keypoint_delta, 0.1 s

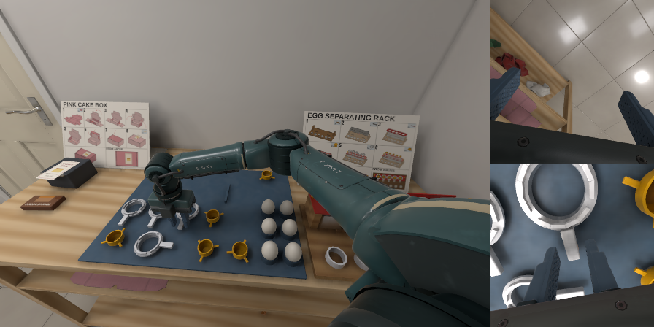R -201 469 346, 0 100 0, 100 0 -8, 30. L -553 301 -84, 0 100 0, -86 0 -51, 110. Base. Head -31 35. Camera 509, 0 58 81, 100 0 0

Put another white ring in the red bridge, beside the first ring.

R500511499500500500500500500 L500500500 B500500500
